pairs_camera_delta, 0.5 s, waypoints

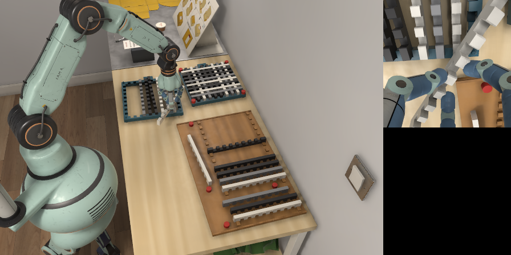R -86 -106 1473, 1 70 72, 92 28 -29, 27, tips 0 -8 147, 24 15 148, -24 15 147. Base. Camera 1073, 0 -69 -72

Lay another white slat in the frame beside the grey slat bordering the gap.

position x=-125 y=-50 z=+55 rotation rx=+0.0 ry=-18.0 rz=-18.0 grip=-15 thumb thumb_x=+0 thumb_y=+9 thumb_z=-5 index index_x=-3 index_y=-7 index_z=-2 middle middle_x=+3 middle_y=-5 middle_z=-1 | base forward=+0 left=+0 turn_left=+0.0
